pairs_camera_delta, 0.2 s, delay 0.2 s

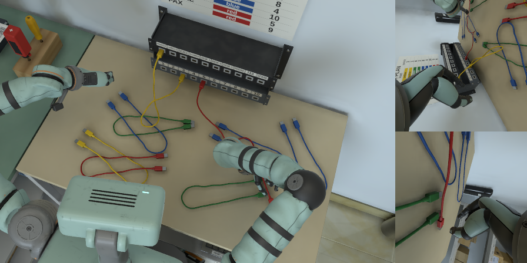R 223 180 1205, 28 90 33, 91 -36 19, 13, tips 13 21 104, 13 58 106, 5 36 63. L -274 -160 1141, -2 -29 96, -100 -2 -2, 13, tips 13 -21 104, 13 -58 105, 6 -36 62. Base. Camera 1219, 3 -42 -91

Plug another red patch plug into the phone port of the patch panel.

R: position x=+4 y=+11 z=+10 rotation rx=-0.3 ry=+1.3 rz=+2.9 grip=-1 thumb thumb_x=+1 thumb_y=+0 thumb_z=+0 index index_x=+0 index_y=+0 index_z=+0 middle middle_x=+0 middle_y=+0 middle_z=+0 | L: position x=+0 y=+0 z=+0 grip=-1 thumb thumb_x=+0 thumb_y=+0 thumb_z=+0 index index_x=+0 index_y=+0 index_z=+0 middle middle_x=+0 middle_y=+0 middle_z=+0 | base forward=+0 left=+0 turn_left=+0.0
